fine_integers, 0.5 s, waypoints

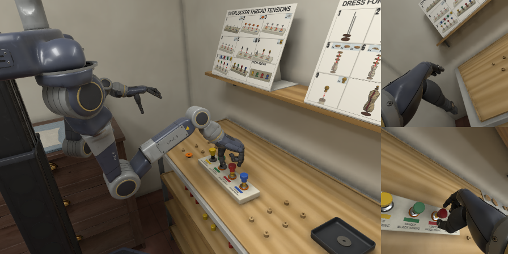R 522 -177 87, 0 -1 -100, 96 -29 0, 22, tips 15 21 124, 15 73 125, 6 43 74, -10 40 64, -21 38 58. L 399 351 201, 50 -1 -87, -87 0 -50, 96, tips 15 12 123, 21 -106 124, 4 -106 125, -13 -107 122, -28 -104 102. Base. Camera 93 -819 589, 36 84 -41, 90 -43 -8
52228,-17686,8709,25219,18677,-110,2199,1494,2103,12421,1490,7297,12537,603,4306,7382,-1003,4029,6450,-2107,3806,5800,39856,35112,20129,-19255,19332,-5202,9600,1504,1201,12308,2110,-10569,12422,401,-10624,12529,-1255,-10688,12155,-2815,-10439,10221,0,0,0

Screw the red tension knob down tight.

52153,-17743,8604,13017,28623,-67,2184,1504,2095,12423,1476,7249,12531,602,4335,7442,-1007,4022,6523,-2134,3881,5955,39870,35118,20123,-19251,19324,-5193,9600,1501,1199,12308,2112,-10567,12423,401,-10621,12530,-1257,-10690,12154,-2817,-10437,10222,0,1,0
